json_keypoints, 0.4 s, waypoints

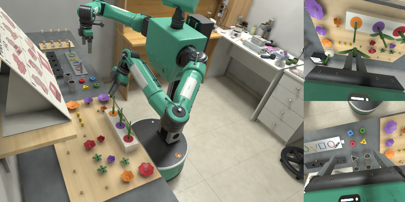R 496 -265 267, 0 0 -100, 2 100 0, 110. L 502 148 218, 42 0 -91, 1 100 0, 12. Base. Camera 880 1002 922, -47 -63 -62, -86 50 15
{"right": {"points": [495.9, -265.2, 387.2, 494.9, -329.8, 267.1, 497.1, -199.9, 267.4]}, "left": {"points": [451.5, 148.5, 326.6, 502.6, 164.1, 218.0, 502.2, 132.5, 217.8]}, "base": [0.0, 0.0, 0.000]}

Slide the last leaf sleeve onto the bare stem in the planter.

{"right": {"points": [495.7, -265.2, 387.0, 494.7, -330.0, 266.9, 497.0, -200.0, 267.1]}, "left": {"points": [437.6, 140.8, 334.2, 487.8, 155.0, 225.2, 487.5, 126.3, 225.1]}, "base": [-0.1, 0.0, 0.000]}
